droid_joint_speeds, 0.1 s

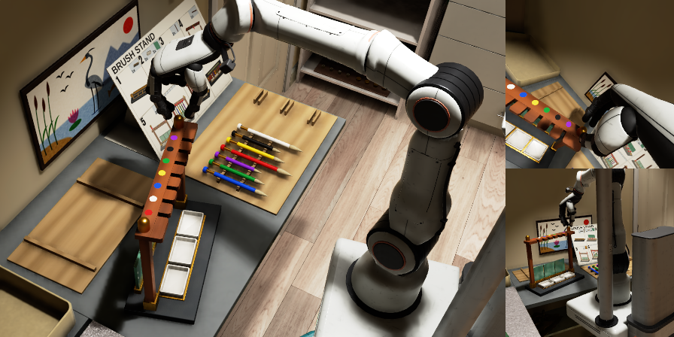R joints 23 -3 100 5 62 -54, 587 -127 1249, -1 0 -100, 99 12 -1, 23, tips 21 44 177, 34 89 178, 9 89 178, -14 57 94, -30 55 84. Torso joints 576. Base. Camera 221 838 2159, 13 -67 -73, -96 -26 7

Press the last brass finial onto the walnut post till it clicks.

[0.00, 0.00, 0.00, 0.00, 0.00, 0.00, 0.90, 0.000, 0.000, 0.000, 0.008, -0.012, 0.001, 0.000, -0.021, 0.001, 0.000, 0.000, 0.000, 0.000, 0.000, 0.000, 0.000, 0.000, 0.000, 0.00]
